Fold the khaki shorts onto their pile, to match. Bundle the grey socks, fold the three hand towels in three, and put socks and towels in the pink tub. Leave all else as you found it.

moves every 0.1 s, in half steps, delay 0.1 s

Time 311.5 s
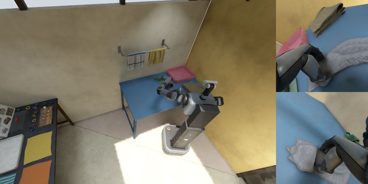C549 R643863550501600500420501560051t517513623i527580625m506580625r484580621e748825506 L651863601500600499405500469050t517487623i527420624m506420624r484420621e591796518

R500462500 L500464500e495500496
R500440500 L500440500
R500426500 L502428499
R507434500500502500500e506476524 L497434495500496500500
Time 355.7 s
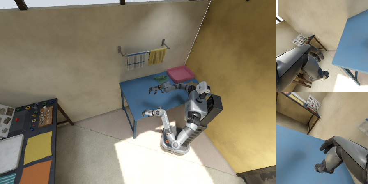C549 R564820521483598503403482515051t517513623i527580625m506580625r484580621e673812559 L542820433484598506593517467045t517484623i526423625m506422625r485422621e612812352

B500500577
B500500574
B500500570
R501500502 B500500565
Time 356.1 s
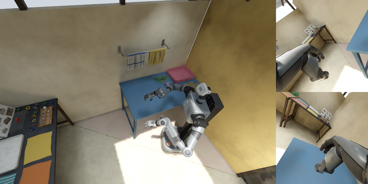C549 R550820490482598499402482493051t517513623i527580625m506580625r484580621e646812552 L548820400483598502598517490045t517484623i526423625m506422625r485422621e636812337

L499500503 B500500561
B500500556
B500500551
B500500545
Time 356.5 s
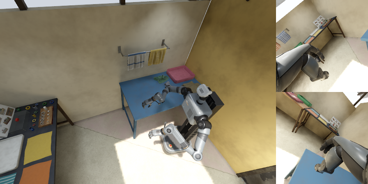C549 R543820464483598496405482475051t517513623i527580625m506580625r484580621e626812542 L558820375483598499598517508045t517484623i526423625m506422625r485422621e656812329

R499500503 L501498502 B500500540
B500500534
B500500528
R501500502 L498500501 B500500521
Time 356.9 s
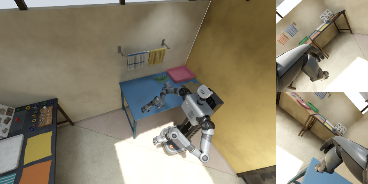C549 R542820447484598494408482464051t517513623i527580625m506580625r484580621e614812534 L567820360483598497597517519045t517484623i526423625m506422625r485422621e671812326

B500500514
R499498503 L499500503 B500500507
B501500502
R501500502 B505500500
